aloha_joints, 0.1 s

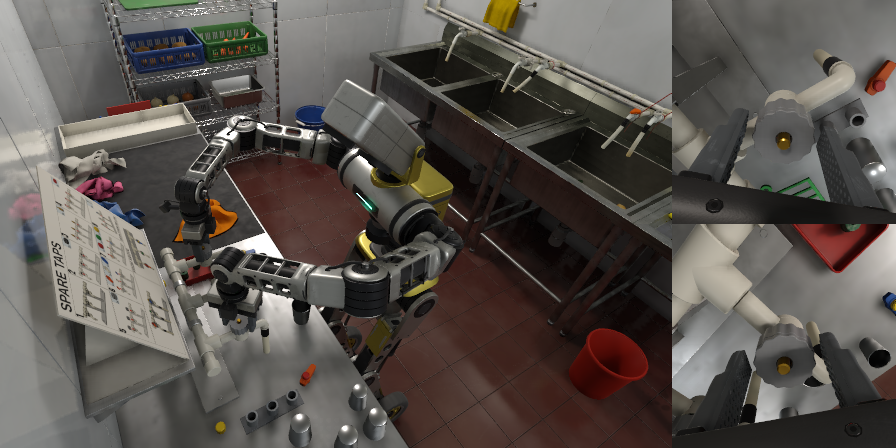R joints 98 38 -95 86 -84 90 -100, 505 -188 226, 0 0 -100, -53 -85 0, 56. L joints 110 19 -115 80 -67 76 100, 503 82 225, 0 0 -100, -72 70 0, 56. Torso joints 428. Base. Camera 643 662 1095, -41 -61 -68, -86 51 7
[1.926, 0.325, -2.010, 1.390, -1.167, 1.334, 1.742, 0.51, 1.706, 0.656, -1.664, 1.493, -1.463, 1.566, -1.753, 0.51, 0.428, 0.000, 0.000, 0.000]

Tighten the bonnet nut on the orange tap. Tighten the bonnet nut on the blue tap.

[1.956, 0.305, -2.060, 1.385, -1.125, 1.309, 2.244, 0.51, 1.688, 0.657, -1.637, 1.492, -1.478, 1.581, -2.267, 0.51, 0.428, 0.000, 0.000, 0.000]
